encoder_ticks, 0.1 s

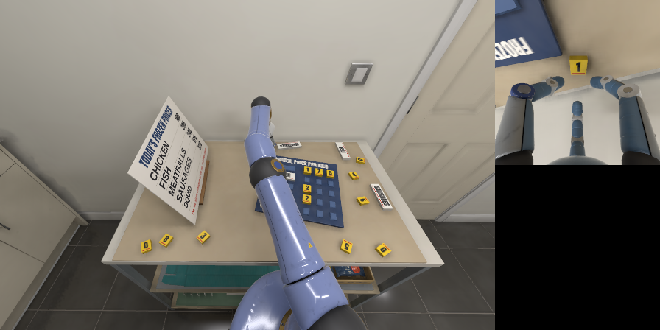R joints -24 75 -63 32 52 68 -39, 789 71 67, 36 -16 -92, 77 61 19, 47, tips 0 -32 147, 27 16 147, -27 16 147. Torso joints 505. Base. Camera 21 152 681, 70 1 -71, 1 -100 0
1777,2903,1330,2412,2635,2817,1602,47,0,-32,147,27,16,147,-27,16,147,505,0,0,2048

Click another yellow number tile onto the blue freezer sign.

1772,2912,1335,2422,2635,2802,1601,47,0,-32,146,27,15,146,-27,16,147,505,0,0,2048
